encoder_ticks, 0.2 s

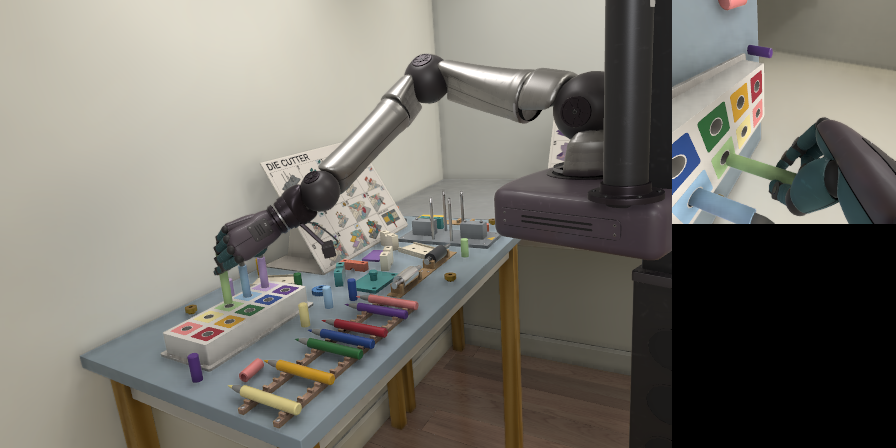R joints -1 77 59 93 3 -21 -137, 529 478 123, 78 32 -54, -38 92 1, 4, tips 15 33 124, 16 59 126, 7 45 63, -10 43 56, -22 41 51. Torso joints 734. Base. Camera -356 853 420, 78 -58 -25, -61 -78 -11
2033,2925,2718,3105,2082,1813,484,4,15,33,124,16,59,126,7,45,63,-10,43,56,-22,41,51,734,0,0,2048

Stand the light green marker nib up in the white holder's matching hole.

2032,2939,2717,3099,2071,1812,485,0,17,45,120,17,47,122,7,45,63,-10,43,56,-21,41,52,734,0,0,2048
